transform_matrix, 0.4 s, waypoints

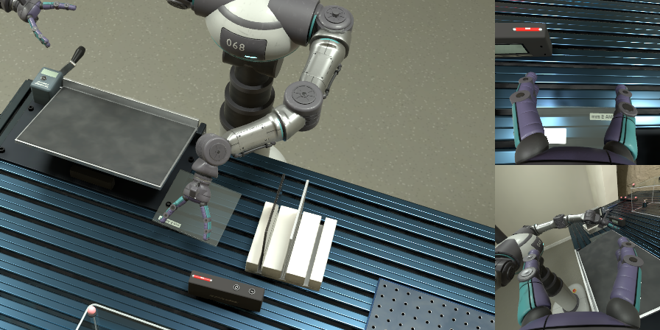R 314 -354 268, 17 98 -7, 94 -18 -27, 83, tips 0 -50 96, 8 49 97, -8 49 97. L 565 37 62, 76 -5 -64, -6 -100 0, 83, tips 0 50 96, 8 -49 96, -8 -49 96. Camera 1446 368 1500, -60 -14 -79, -32 94 7
right matrix: 0.279 0.945 0.172 0.314 0.019 -0.184 0.983 -0.354 0.960 -0.271 -0.069 0.268; gripper: 0.083; thumb: 0.000 -0.050 0.096; index: 0.008 0.049 0.097; middle: -0.008 0.049 0.097
left matrix: 0.642 -0.058 0.764 0.565 -0.033 -0.998 -0.048 0.037 0.766 0.005 -0.643 0.062; gripper: 0.083; thumb: 0.000 0.050 0.096; index: 0.008 -0.049 0.096; middle: -0.008 -0.049 0.096

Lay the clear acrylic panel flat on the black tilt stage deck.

right matrix: 0.278 0.945 0.171 0.314 0.019 -0.184 0.983 -0.354 0.960 -0.270 -0.069 0.268
left matrix: 0.642 -0.058 0.764 0.565 -0.033 -0.998 -0.048 0.037 0.766 0.005 -0.643 0.024
